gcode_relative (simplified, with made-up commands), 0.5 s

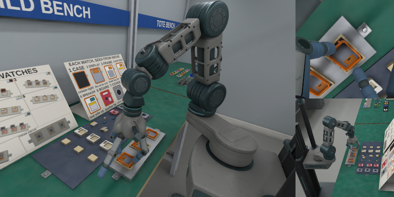R 376 178 845, 0 10 -99, 100 -3 0, 49, tips 0 -34 157, 124 0 138, 0 34 157, -124 0 138. Base. Camera 161 519 1253, 38 -82 -42, -88 -46 9

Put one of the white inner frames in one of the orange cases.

G91 G1 X12.9 Y-2.3 Z13.5 A-0.4 B-0.4 C0.0 S51.4
